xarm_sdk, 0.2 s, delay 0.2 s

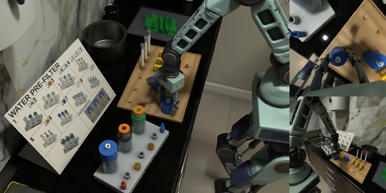R 425 13 43, 1 -1 -100, 74 -68 1, 64. Base. Camera 370 883 1082, 11 -65 -75, -98 -17 0
arm.set_servo_cartesian([425.1, 13.0, 43.0, 179.5, 0.0, 47.3])
arm.set_gripper_position(393)
base.move(0.0, 0.0, 0.0)

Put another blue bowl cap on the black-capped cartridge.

arm.set_servo_cartesian([425.1, 13.1, 43.1, 179.4, 0.0, 47.3])
arm.set_gripper_position(303)
